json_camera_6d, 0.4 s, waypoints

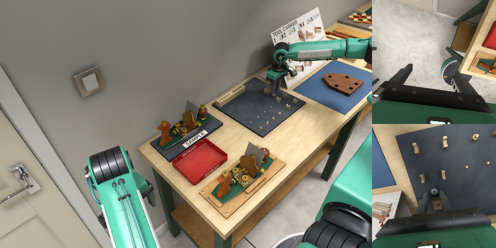R 445 -171 1366, 8 73 68, -76 49 -43, 28. L -133 237 690, 9 72 69, 72 -52 46, 110. Base. Camera 894, -9 -72 -69
{"right": {"position": [0.445, -0.171, 1.366], "rotation": [0.642, 0.485, -0.593, -0.762, 0.488, -0.425], "gripper": 0.028}, "left": {"position": [-0.133, 0.237, 0.690], "rotation": [-0.693, -0.450, 0.563, 0.715, -0.524, 0.462], "gripper": 0.110}, "base": [0.000, 0.000, 0.000]}

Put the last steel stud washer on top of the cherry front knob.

{"right": {"position": [0.446, -0.157, 1.379], "rotation": [0.642, 0.486, -0.592, -0.762, 0.487, -0.426], "gripper": 0.028}, "left": {"position": [-0.133, 0.237, 0.691], "rotation": [-0.693, -0.450, 0.562, 0.715, -0.524, 0.462], "gripper": 0.110}, "base": [0.000, 0.000, 0.000]}
